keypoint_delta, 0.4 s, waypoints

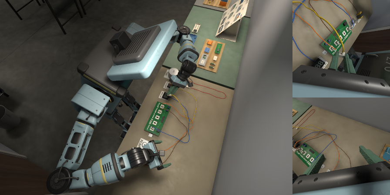R 69 872 153, 63 74 23, 33 0 -94, 110. L 135 905 536, -50 74 -46, -81 -59 -8, 17. Base. Camera 1081, -2 87 49, 100 3 0

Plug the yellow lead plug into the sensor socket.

R500500500 L439537457530504475507474460 B500500500
